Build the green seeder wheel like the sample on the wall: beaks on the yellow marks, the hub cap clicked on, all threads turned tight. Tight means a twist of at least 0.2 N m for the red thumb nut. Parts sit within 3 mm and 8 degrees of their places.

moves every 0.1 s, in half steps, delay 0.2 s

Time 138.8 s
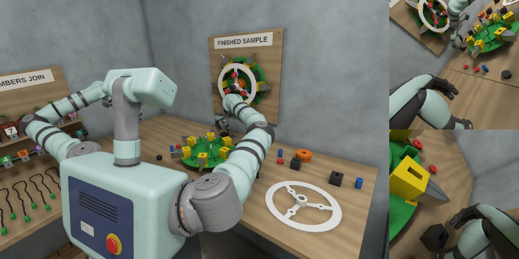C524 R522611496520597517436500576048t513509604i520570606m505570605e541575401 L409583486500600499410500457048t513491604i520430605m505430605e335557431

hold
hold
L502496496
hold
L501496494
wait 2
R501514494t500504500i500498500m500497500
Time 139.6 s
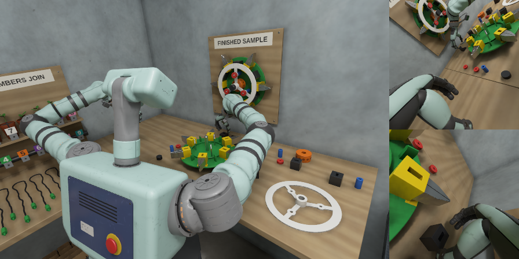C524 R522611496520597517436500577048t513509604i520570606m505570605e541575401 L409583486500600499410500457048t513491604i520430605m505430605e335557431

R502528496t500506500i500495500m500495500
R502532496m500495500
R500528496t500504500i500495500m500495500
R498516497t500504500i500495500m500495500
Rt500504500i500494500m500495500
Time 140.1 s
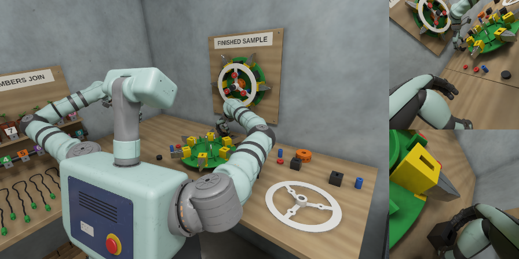C524 R522618496520597517436500577038t513514604i520565606m505564605e542578400 L409583486500600499410500457048t513491604i520430605m505430605e334557431

Rt500504500i500494500m500495500 L501496497
Rt500499500i500497500m500495500
Rt500506499i500497499m500498499
Rt501517496i499493498m500494497
Rt502527492i499489497m500490496
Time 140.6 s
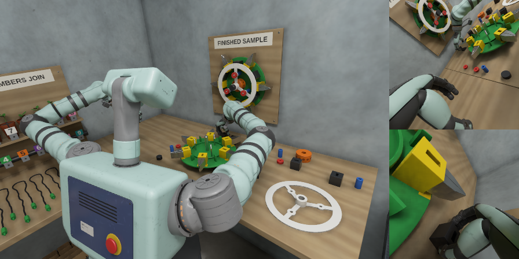C524 R522619496520597517436500577032t513515605i520560606m505559606e541579400 L409583486500600499410500457048t513491604i520430605m505430605e335557431

Rt503527491i499487496m500489495
Rt503527491i498486496m499487495
Ri498486496
hold
Rm500487496
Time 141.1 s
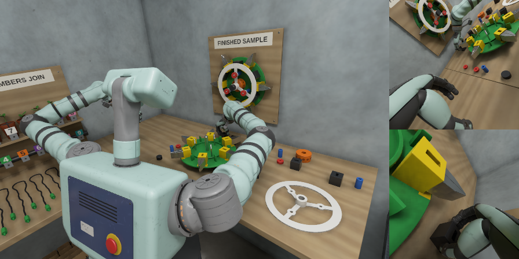C524 R522619496520597517436500577028t513518604i520559605m505559605e541579400 L409583486500600499410500457048t513491604i520430605m505430605e335557431

R501486494
R498470494
R495446492
R491424486
R487408480e498450497
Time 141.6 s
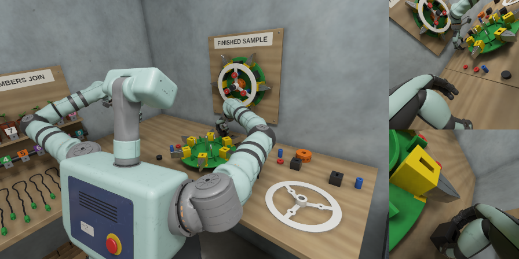C524 R522615496520597517436500577028t513518604i520559605m505559605e542578400 L409583486500600499410500456048t513491604i520430605m505430605e335557431

R482404478500502500500e495446496
R467416471500508500500e497448492
R446440459500518500500
R430468449500528500500
R418496445498534501500
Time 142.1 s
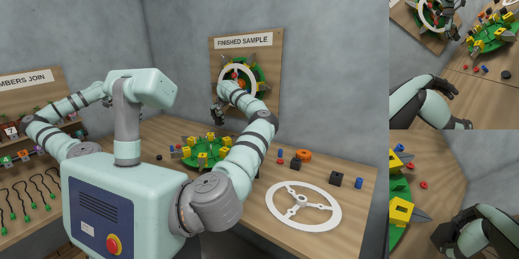C524 R513591489521596516441500581028t513518604i520559605m505559605e543561396 L409583486500600499410500456048t513491604i520430605m505430605e335557431

R417512446499534503500 L501496497
R420518449499534503500
R439522460498526501500
R466526476500514500500
R486522490500506500500
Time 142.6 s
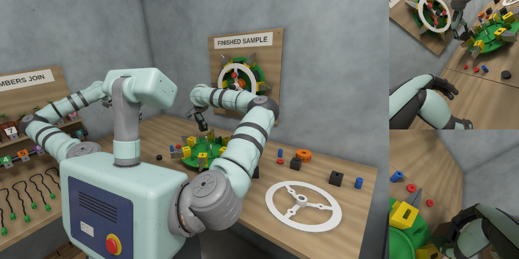C524 R494594477525596509466500594028t513518604i520559605m505559605e541552395 L409583486500600499410500457048t513491604i520430605m505430605e335557431

R497510495499502503500
hold
hold
hold
hold
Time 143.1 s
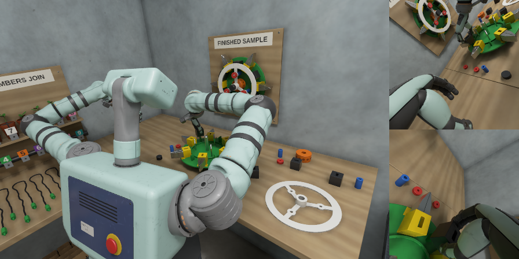C524 R491598475524597508470500596028t513518604i520559605m505559605e539551396 L409583486500600499410500457048t513491604i520430605m505430605e335557431

hold
R502502499
R503506501
R503506501499498498500
R502506499
R501506497
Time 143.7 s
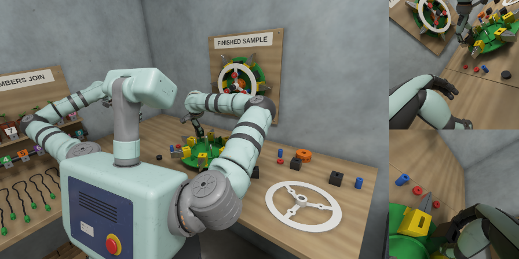C524 R491599475525597508470500595028t513518604i520559605m505559605e539552396 L409583486500600499410500456048t513491604i520430605m505430605e335557431

R500506496
R500508496
R501508497
R501508497
R501506497
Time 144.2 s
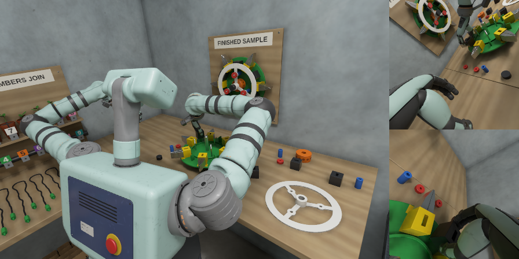C524 R491602475525597507470501595028t513518604i520559605m505559605e539553396 L409583486500600499410500456048t513491604i520430605m505430605e335557431

R500506496
R500506496
R501506497
R501506497
R501508497
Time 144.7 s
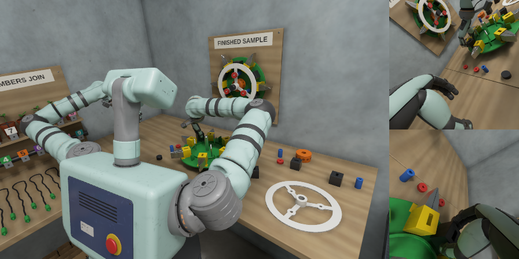C524 R491605475525597507469501595028t513518604i520559605m505559605e539555397 L409583486500600499410500457048t513491604i520430605m505430605e335557431

R501508497t502520495i499489498m500490497
Rt501507499i500496499m500497499
R500500496t500499500i500501500m500501500
Rt500499500
Rt500499500i500502500m500502500
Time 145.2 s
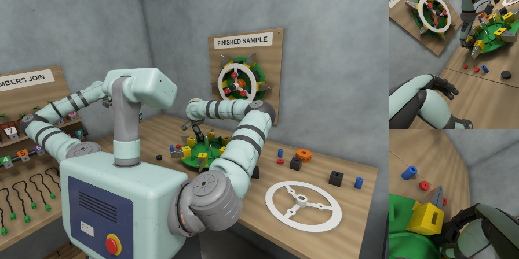C524 R491607476525597507470501595029t513518604i520559605m506559605e539556397 L409583486500600499410500457048t513491604i520430605m505430605e335557431

Rt500498500i500502500m500502500
Rt500495500i500506500m500505500
Rt500495500m500505500
hold
R501494497t500499500
R501478497
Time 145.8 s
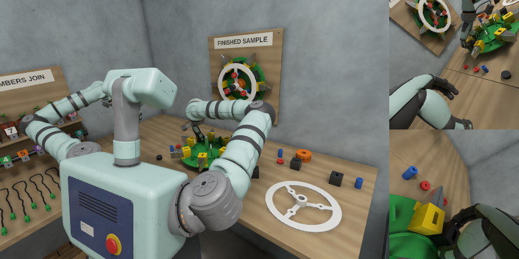C524 R491607475525597507469501595041t513512605i520566605m506565606e539556397 L409583486500600499410500456048t513491604i520430605m505430605e335557431

R502458496t500498500i500502500m500502500
R509434492500498500500t500497500i500503500m500503500e500468486
R521422484500496500500
R549440469500492500500
R576470452500488500500
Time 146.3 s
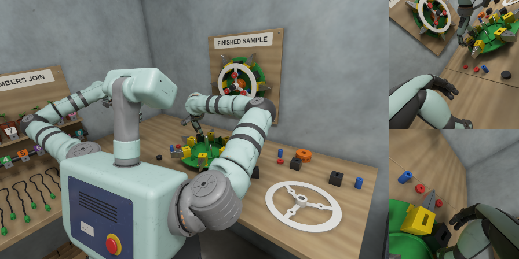C524 R491599475525597508469501595046t513510605i520569605m506568605e539552395 L409583486500600499410500457048t513491604i520430605m505430605e335557431

R591496445500486500500
R592510444500484500500
R592516444500484500500
R590516444500484500500
R590516444498484501500
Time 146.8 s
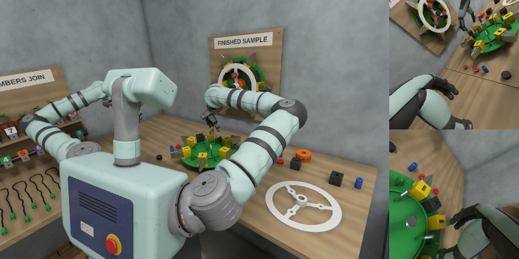C524 R511592464524596511458500591049t513508605i520570605m506570605e556552379 L410583486500600499410500457048t513491604i520430605m505430605e335557431

R592516444497484499500
R592516444499484498500
R591518442500486500500e526518425
R592516444498486501500
R591514445499484498500
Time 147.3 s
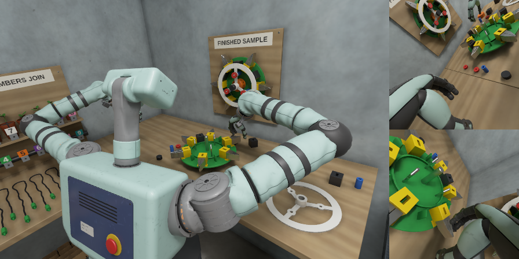C524 R536597449522596515444500583049t513508605i520570605m506570605e569560357 L409583486500600499410500457048t513491604i520430605m505430605e335557431

R591516445499484498500
R591516445500484500500
R591514445500484500500
R589514446499484498500
R585516447499484498500
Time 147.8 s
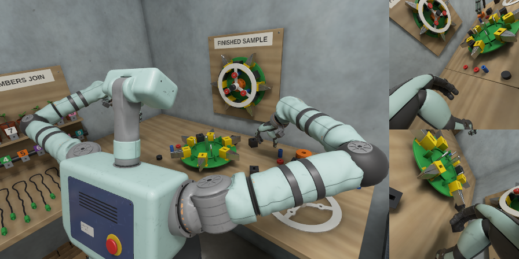C524 R564603433519597518432499573049t513508605i520570605m506570605e573565335 L409583486500600499410500457048t513491604i520430605m505430605e335557431

R576518452499486498500
R551522468499492498500
R522526486e500506500
R506516494e500500504
hold
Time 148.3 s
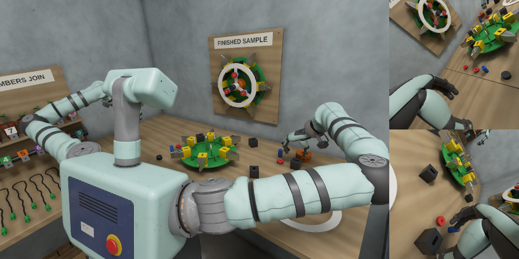C524 R583609421517597520424500565049t513508605i520570605m506570605e573567330 L410583486500600499410500456048t513491604i520430605m505430605e335557431

hold
hold
hold
hold
R498498501
hold
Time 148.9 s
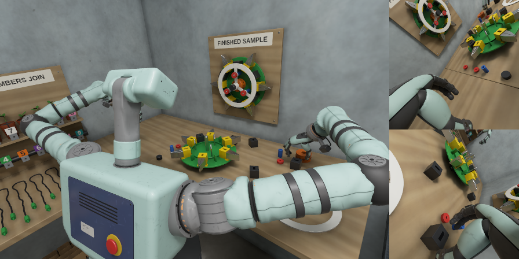C524 R583610421517597520424500565049t513508605i520570605m506570605e573567330 L410583486500600499410500457048t513491604i520430605m505430605e335557431

R497496499
hold
hold
hold
R499514498501498502500t500506500i500495500m500495500
R500530500
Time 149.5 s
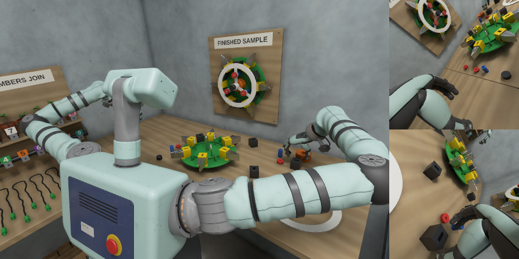C524 R583610422517596520424500565049t513508605i520570605m506570605e573567330 L410583486500600499410500457048t513491604i520430605m505430605e335557431

R500534500500498500500i500495500m500495500
R499530498t500504500i500495500m500495500
R499516498t500504500i500495500m500495500
R499502498500500500500t500504500i500494500m500494500
Rt500504500i500494500m500494500
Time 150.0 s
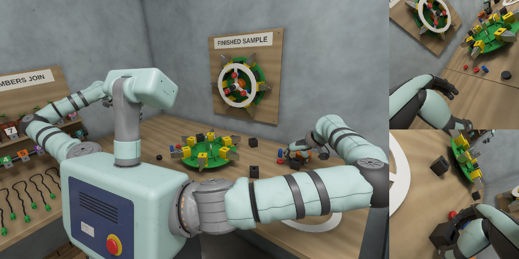C524 R583618422516597520423500564035t513515605i520563605m506563606e573569331 L410583486500600499410500457048t513491604i520430605m505430605e335557431

Rt500501500i500499500m500499500
Rt501512498i499496499m500496498
Rt502522494i499491497m499491496
Rt502528491i498487496m499488495
hold
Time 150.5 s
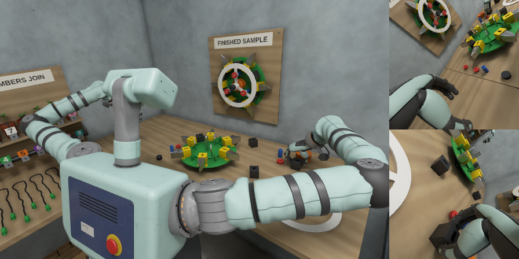C524 R583618422516597520423500564030t513517605i520559606m506559605e573570331 L410583486500600499410500456048t513491604i520430605m505430605e335557431

Rt502527491i498485496m500486495
hold
R498494497
R496478498
R491462501500498500500
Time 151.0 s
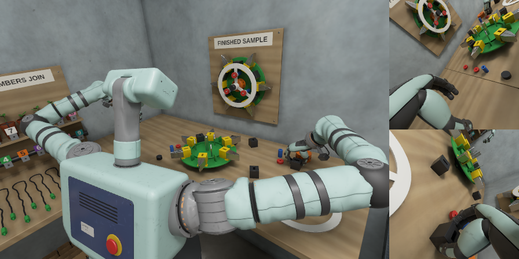C524 R583618422516597520423500564028t513518604i520559605m506559605e573570331 L410583486500600499410500457048t513491604i520430605m505430605e335557431

R472456508500494500500
R448456519500488500500
R427462530500484500500
R409468536500480500500e502494541
R401470538500478500500e499494548
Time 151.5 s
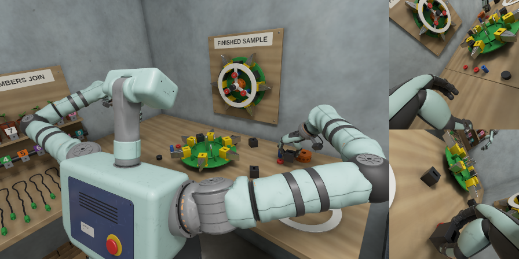C524 R575609425515597521419500559028t513518604i520559605m506559605e573568333 L410583486500600499410500456048t513491604i520430605m505430605e335557431

R401470538501478502500e498494553
R402470536501478502500e496498554
R404470535500478500500
R403470537500480500500
R403470537501480502500
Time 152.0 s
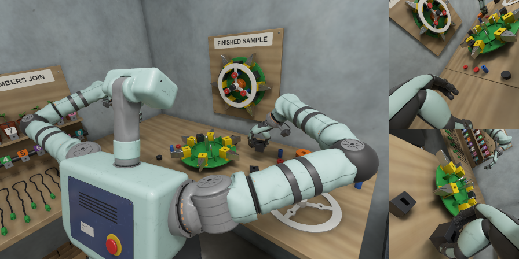C524 R548601436511597523409500541028t513518604i520559605m506559605e573566345 L409583486500600499410500457048t513491604i520430605m505430605e335557431

R408472534501480502500
R416476532501480502500e478492566
R442496520501486502500
R470514509
R491512501501498502500
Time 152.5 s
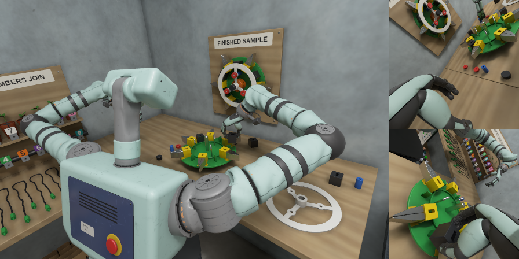C524 R523595446506597525403500523028t513518604i520559605m506559605e568564363 L409583486500600499410500456048t513491604i520430605m505430605e335557431

hold
hold
hold
hold
R501498497
hold
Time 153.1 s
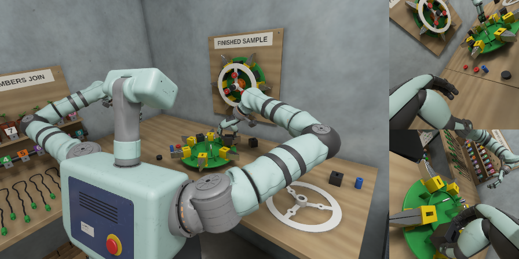C524 R521598447505597525402499522028t513518604i520559605m506559605e567565366 L409583486500600499410500456048t513491604i520430605m505430605e335557431

R502498496
hold
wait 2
R499500498
R497504499499500498500
R497506499
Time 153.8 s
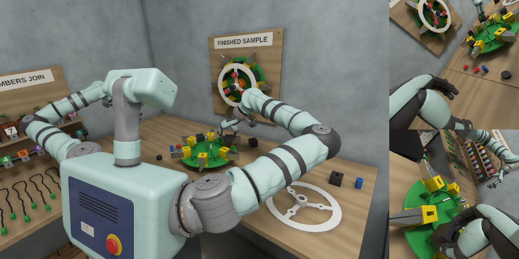C524 R521598447505597525402499522028t513518604i520559605m506559605e567565366 L409583486500600499410500456048t513491604i520430605m505430605e335557431

R500506500497498499500
R501508497
R501508497
R501508497
R499508498
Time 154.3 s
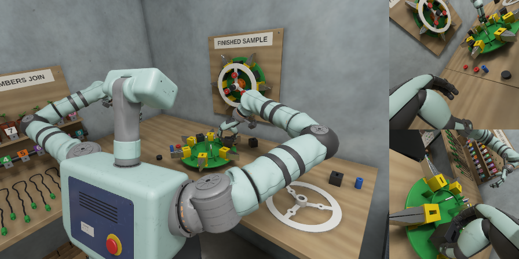C524 R521601447505597523402500521028t513518604i520559605m506559605e567567367 L409583486500600499410500457048t513491604i520430605m505430605e335557431

R499506498
R501506497
R500506496
R500506496
R501508497
